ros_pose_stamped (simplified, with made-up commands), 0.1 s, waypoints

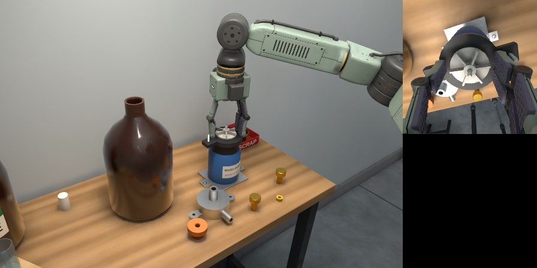R 746 171 153, 0 0 -100, -1 -100 0, 64. Base. Camera 50 493 584, 81 -30 -51, -33 -94 3
pose: {position: {x: 0.7461, y: 0.1711, z: 0.1527}, orientation: {x: 1.000, y: -0.003, z: 0.002, w: 0.000}}
gripper: {position: 0.0643}
base: {forward: 0.0000, left: 0.0000, turn_left: 0.000}

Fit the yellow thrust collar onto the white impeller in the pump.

pose: {position: {x: 0.7395, y: 0.1660, z: 0.1798}, orientation: {x: 1.000, y: -0.002, z: 0.002, w: -0.001}}
base: {forward: 0.0002, left: 0.0002, turn_left: 0.000}
